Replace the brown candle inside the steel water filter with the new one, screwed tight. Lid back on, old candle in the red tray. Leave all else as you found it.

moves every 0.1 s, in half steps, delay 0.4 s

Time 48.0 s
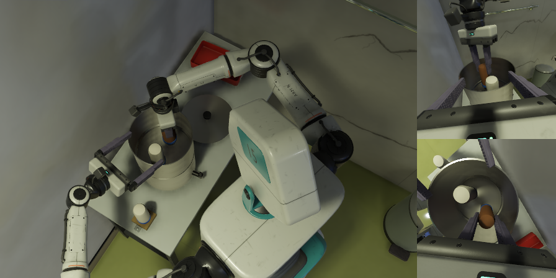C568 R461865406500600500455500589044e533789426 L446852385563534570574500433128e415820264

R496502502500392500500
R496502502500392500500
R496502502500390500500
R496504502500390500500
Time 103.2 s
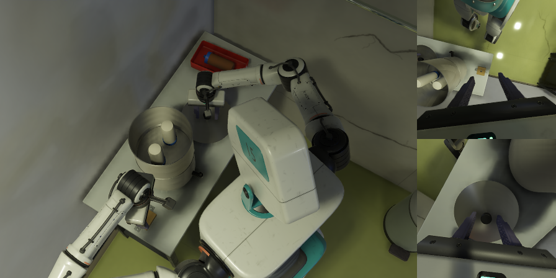C568 R493920443501600500400501506050e560821432 L452839329500600500484500401070e411780266

hold
hold
hold
R500488500
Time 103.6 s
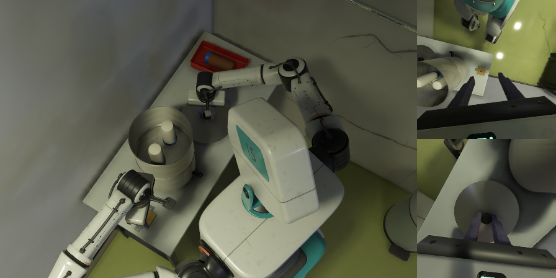C568 R493920443500600500400500506030e560821432 L452839329500600500484500401070e411780266

R500472500
R498448500
R500430500
R500418500
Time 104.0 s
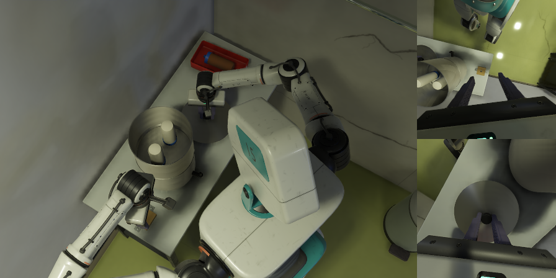C568 R493919443501600500400501506030e560821432 L452839329500600500484500401070e411780266

R500412500
R500406500
R502402502
R502400502
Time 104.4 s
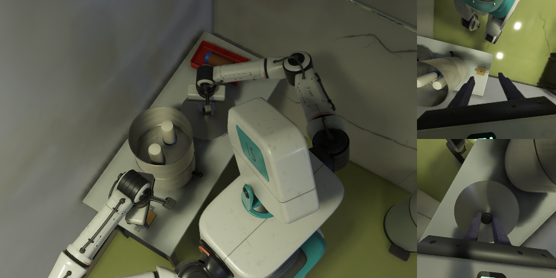C568 R493905443500600500400500506030e564814435 L452839329500600500484500401070e411780266

R502398502
R500396502
R500396502
R502398502
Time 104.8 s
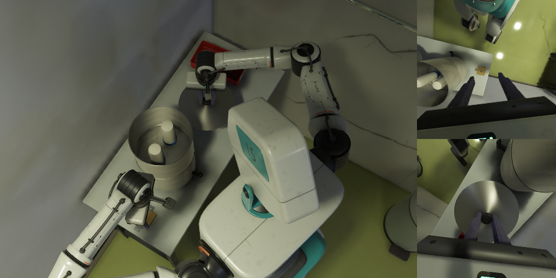C568 R493884443500600500400500506030e567805437 L452839329500600500484500401070e411780266

R500400500
R497406494e490456499
R489416487e488456497
R479436473
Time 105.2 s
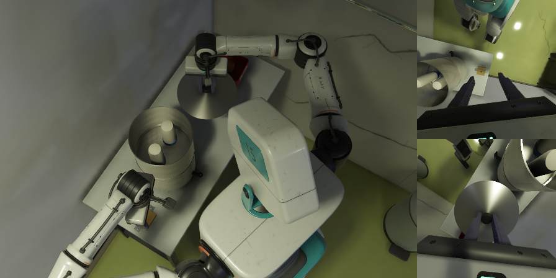C568 R493861443500600500400500506030e568796438 L452839329500600500484500401070e411780266

R468454462
R458472447
R447488433
R441500423
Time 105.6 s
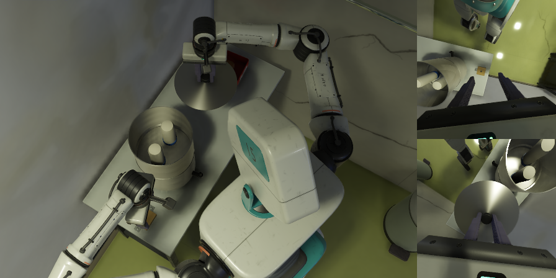C568 R491843440500600500400500506030e565787437 L452839329500600500484500401070e411780266

R439506420
R437508418
R437508418
R441508423
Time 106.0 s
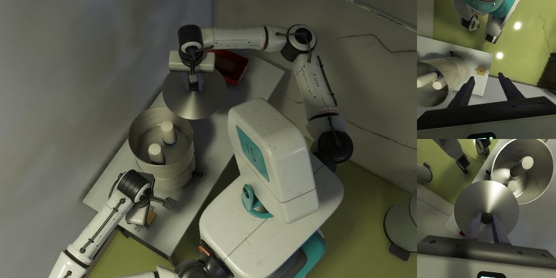C568 R480839426501600500400501506030e553785435 L452839329500600500484500401070e411780266

R446508429
R460506449
R473502469
R488500484 L500500500
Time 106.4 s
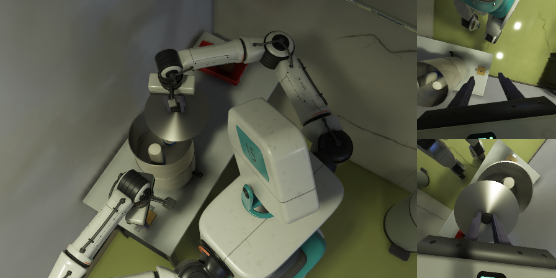C568 R467841409501600500400501506030e538785428 L452839329500600500484500401070e411780266

hold
hold
hold
hold
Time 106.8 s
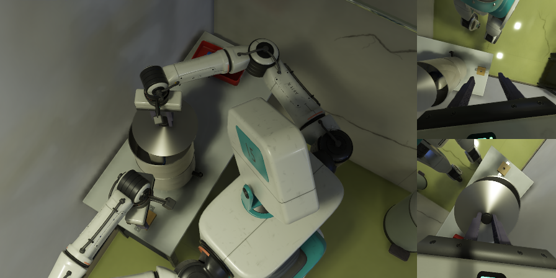C568 R460842401501600500400501506030e530785424 L452839329500600500484500401070e411780266

R498502498
R495506493
R489510487
R484514480
